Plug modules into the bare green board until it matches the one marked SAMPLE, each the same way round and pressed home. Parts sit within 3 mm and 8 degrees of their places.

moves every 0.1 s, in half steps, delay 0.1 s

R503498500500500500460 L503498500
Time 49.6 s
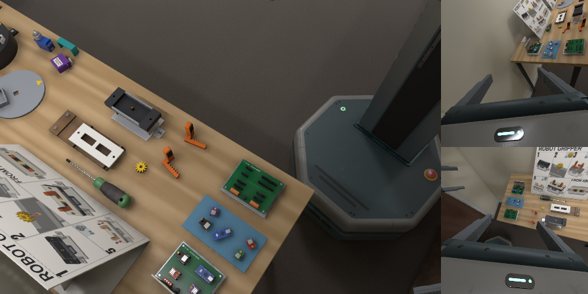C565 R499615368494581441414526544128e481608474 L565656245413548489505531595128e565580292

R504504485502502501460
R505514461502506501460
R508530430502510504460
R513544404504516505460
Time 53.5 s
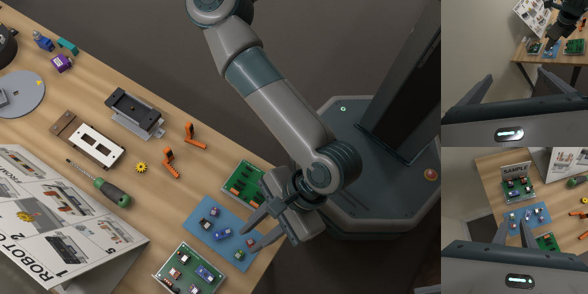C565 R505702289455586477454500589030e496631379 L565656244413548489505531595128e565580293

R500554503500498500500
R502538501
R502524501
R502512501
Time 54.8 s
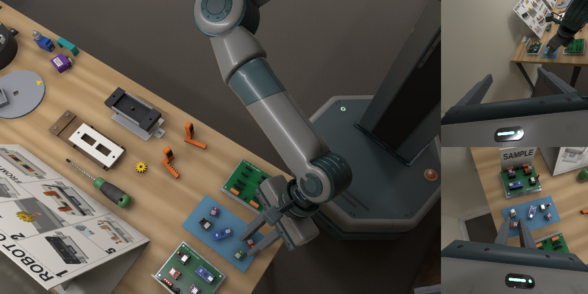C565 R505710290455586477453500588024e498635380 L565656244413548489505531595128e565580293

hold
R502496501500500500497
hold
hold
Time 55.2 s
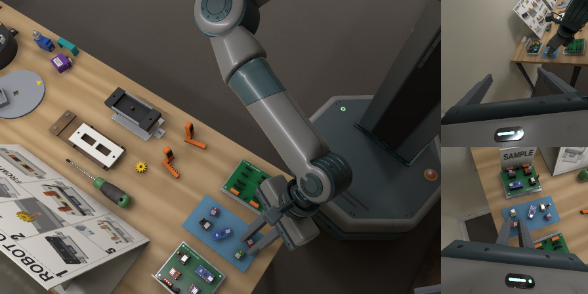C565 R505710290455586477453500589020e498635380 L565656244413548489505531595128e565580293

hold
R499476512500498500490
R496454525500494500490
R492438554500482500490
R489438580500470500500e429458587
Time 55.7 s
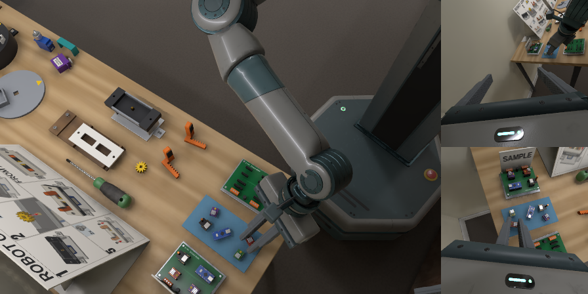C565 R505706292456586476452500588019e494633383 L565656244413548489505531595128e565580293

R486450600500460500500e422454612
R486466610500456500500e426456627
R486484610500454500500
R488498604501456498500
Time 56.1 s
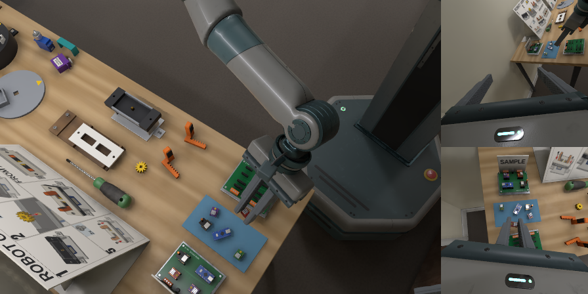C565 R502698307462586466434500575019e482626403 L565656244413548489505531595128e565580293

R491512584501462498500
R494520561501472498500
R499518534500482500500
hold
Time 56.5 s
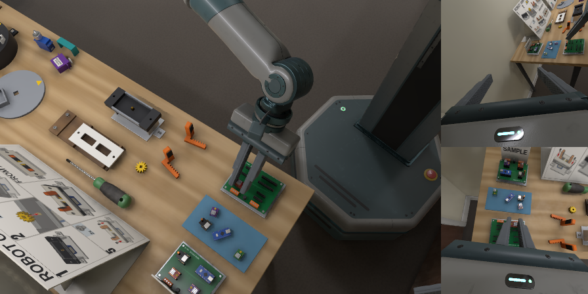C565 R501700320470586459420500560019e477623419 L565656245413548489505531595128e565580293

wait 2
R502498501
hold
R502502501
R502510501
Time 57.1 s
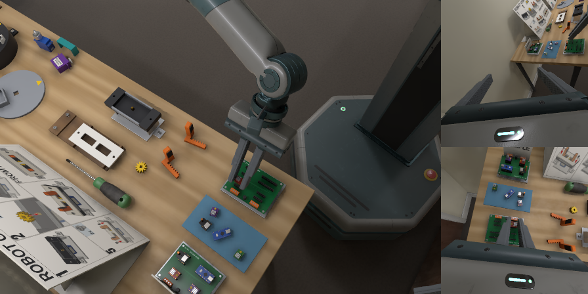C565 R501701322471586459418500558019e477623420 L565656244413548489505531595128e565580293

R502516501
R502518501
R502518501
R502516501
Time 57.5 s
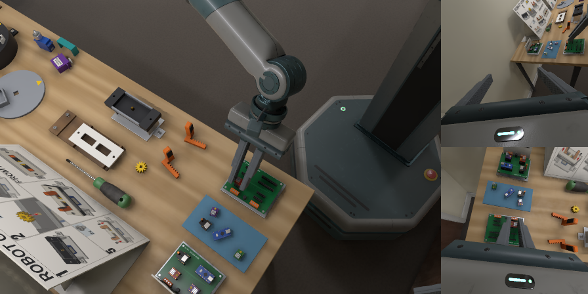C565 R501704322471586459418500558019e478625420 L565656244413548489505531595128e565580293

R502516501e502502494
R502518501
R502520501
R502522501
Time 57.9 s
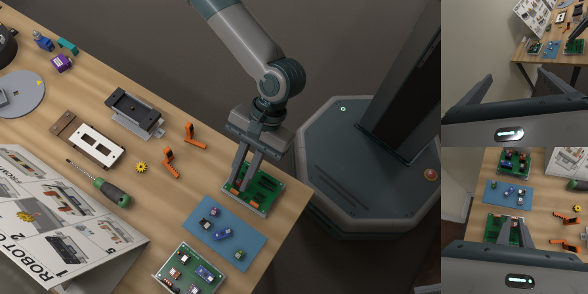C565 R501706322470586458418500558019e478625420 L565656245413548489505532595128e565580293

R502520501503500500500
hold
hold
R500508503
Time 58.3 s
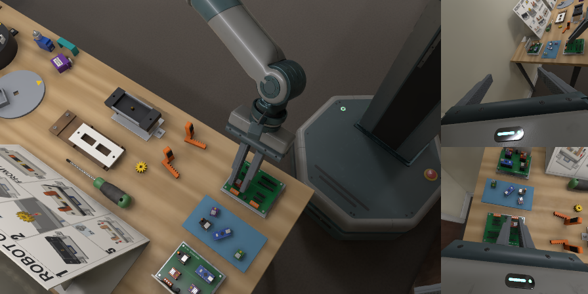C565 R501707322470586458418500558019e478626419 L565656245413548489505531595128e565580293

R500500503
R500496503
R502494501
hold
hold
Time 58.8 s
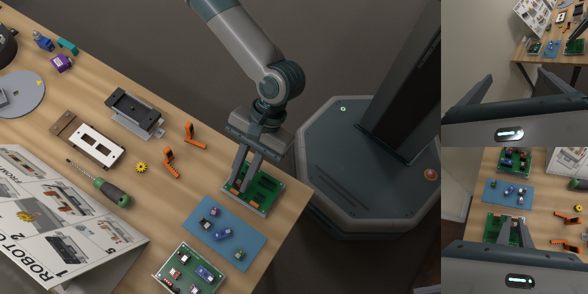C565 R501707322471586459418500558019e478625419 L565656244413548489505531595128e565580293

R502494501 L503498502
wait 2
R502496501500500500529
R502498501
hold
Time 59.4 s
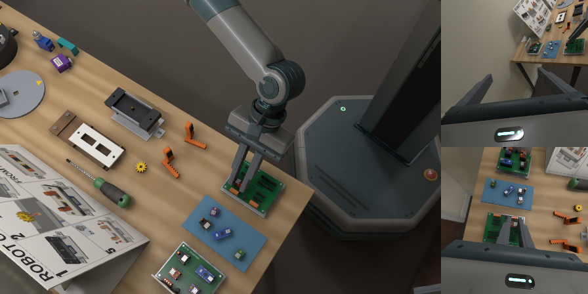C565 R500706322471586459418500558045e478625419 L565656244413548489505531595128e565580293

hold
hold
hold
hold
hold
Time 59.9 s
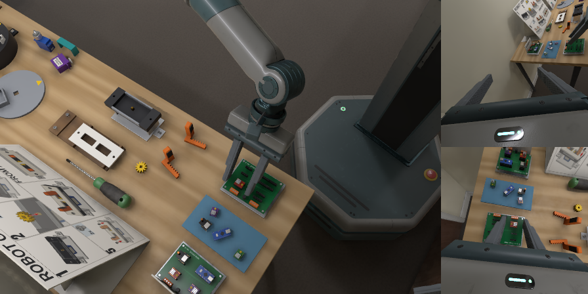C565 R500706322471587459418500558048e478625419 L565656244413548489505531595128e565580293

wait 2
R500476490500494500500
R495454476500486500500
R486446452500462500500
R481456430500438500500e473426482
R476474416500420500500e475416471
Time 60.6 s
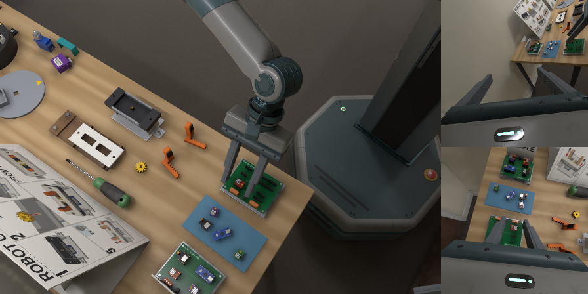C565 R499701317476587456412500547048e475618418 L565656245413548489505531595128e565580293

R475488411498414499500e481416453
R478498420498420499500e489420439
R481504430497430498500e497432432
R482508441498440499500e504446432
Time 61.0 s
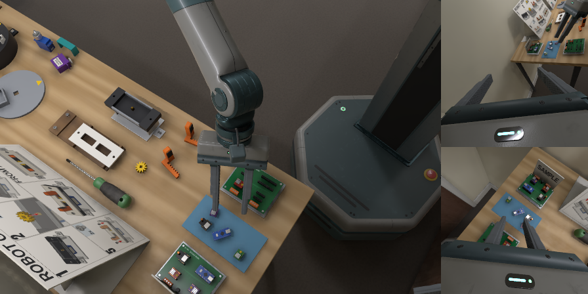C565 R495700303499587451400500502048e473605410 L565656244413548489505531595128e565580293

R483516449497448500500e511476436
R486522459497456500500e516502447
R492520474497470500500e513514463
R498512486
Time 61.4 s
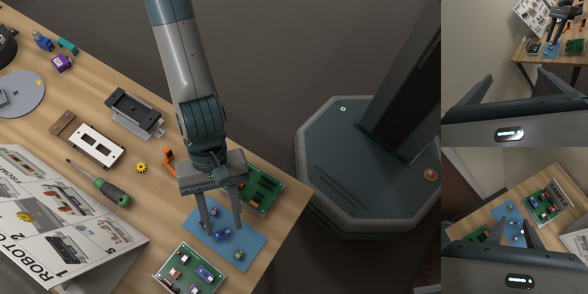C565 R492703295514587452404501473048e474602401 L565656244413548489505531595128e565580293

hold
hold
hold
hold
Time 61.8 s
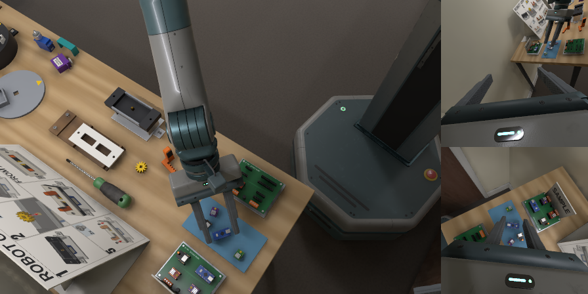C565 R492704294516586452405500469048e475603400 L565656244413548489505531595128e565580293

hold
hold
R504498501
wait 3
R503508502500498500500
R502518504502498501500
R502528504
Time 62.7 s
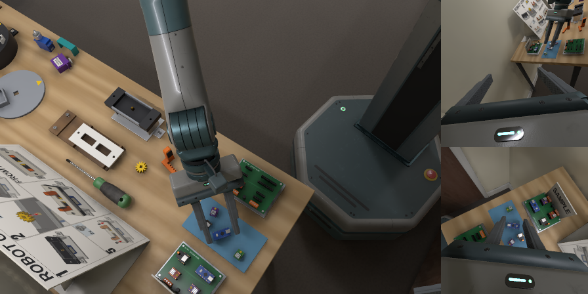C565 R492705294516586452405500468048e475604400 L565656244413548489505531595128e565580293

R502530501
R503526502
R502520501
hold
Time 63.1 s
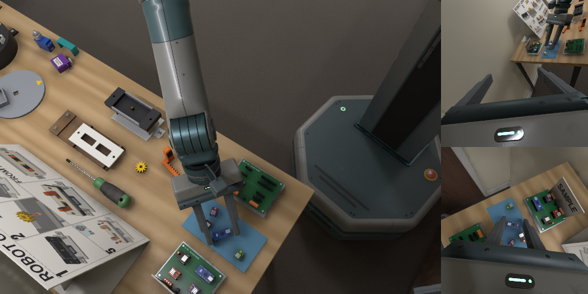C565 R492710294516587453405500468048e476607399 L565656244413548489505531595128e565580293

hold
hold
hold
R503498502499500502497
hold
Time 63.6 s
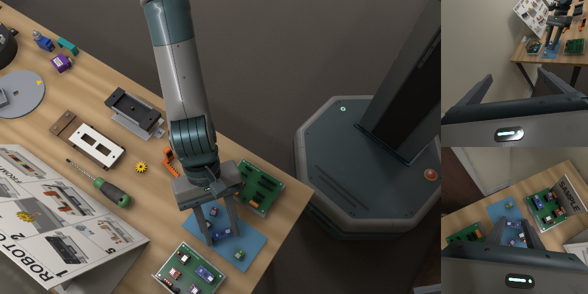C565 R492711294516587453405500468048e476607399 L565656244413548489505531595128e565580293

R503498502500500500497
hold
R502498501500500500497
hold
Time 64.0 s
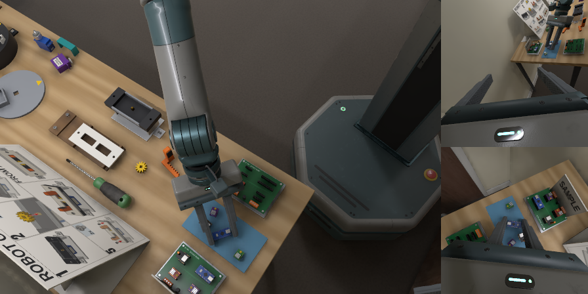C565 R492711294516587453405500468039e476607399 L565656244413548489505531595128e565580293

R503498500500500500497
hold
hold
hold
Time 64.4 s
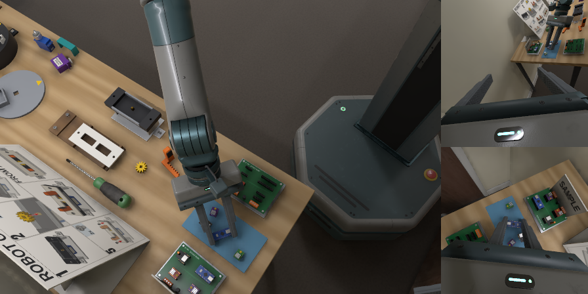C565 R492711294516587453405500468039e476608399 L565656244413548489505531595128e565580293

R508478506500502500490
R513458515500506500490
R524448528500516500490e483474535
R534448538500528500500e485498549
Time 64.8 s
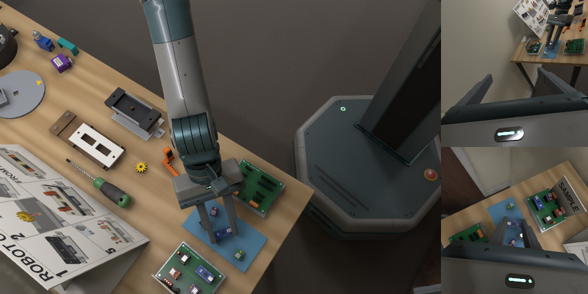C565 R493707295515587452405500470038e475604401 L565656244413548489505531595128e565580293

R545456547500538500500e492534567
R550460556500550500500e499558570
R554464564499562502500
R559470570499570502500
